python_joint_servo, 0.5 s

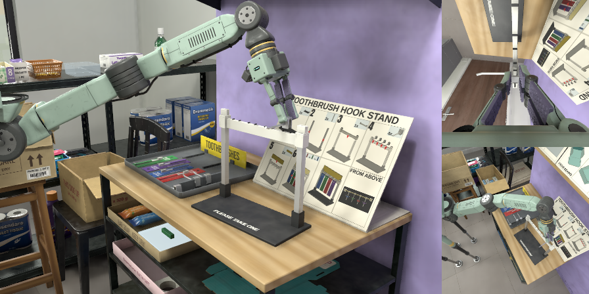R joints 15 115 86 28 69 90 -154, 818 -432 1120, 13 -43 -89, 96 28 0, 14. Torso joints 618. Base. Camera 221 -1261 1350, 44 85 -29, 89 -46 0
arm.servo_j([0.257, 2.006, 1.503, 0.490, 1.200, 1.563, -2.692])
arm.gripper.move(0.014)
torso.move(0.618)
base.move(0.000, 0.000, 0.000)

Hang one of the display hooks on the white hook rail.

arm.servo_j([0.230, 1.999, 1.498, 0.540, 1.196, 1.546, -2.713])
arm.gripper.move(0.000)
